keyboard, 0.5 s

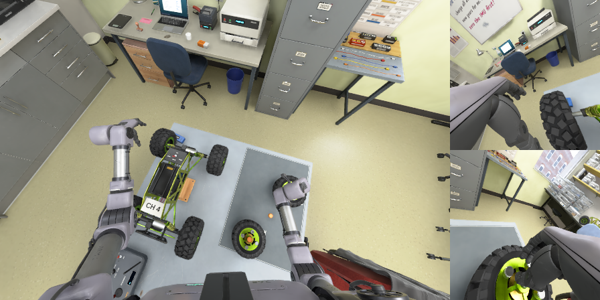R 405 895 129, 0 100 0, 92 0 38, 24, tips 14 27 125, 22 67 126, 5 67 126, -11 40 65, -27 37 59. L -440 700 361, 0 100 0, 4 0 -100, 96, tips 15 12 123, 26 -105 124, 5 -106 125, -16 -106 122, -40 -102 103. Base. Camera 1773, 0 93 36, 100 0 0

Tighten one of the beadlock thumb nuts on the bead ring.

R> d26 f16 s11 q14 x7 thumb 0 4 0 index 0 -5 0 middle 0 -5 0
